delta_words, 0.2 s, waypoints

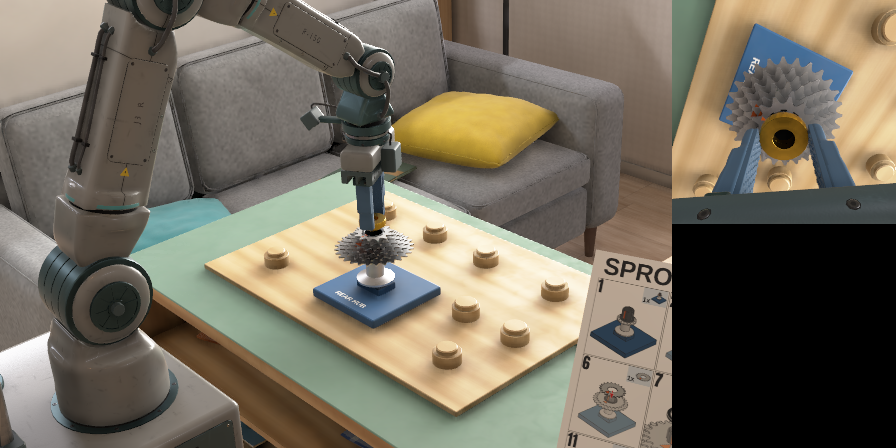R 9 699 1442, 1 100 1, 34 -1 94, 39. Base. Camera 850, -3 44 90, 100 6 0

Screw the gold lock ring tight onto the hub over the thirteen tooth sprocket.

R right 1 down 3 tipaway 0 close 10 B500500500
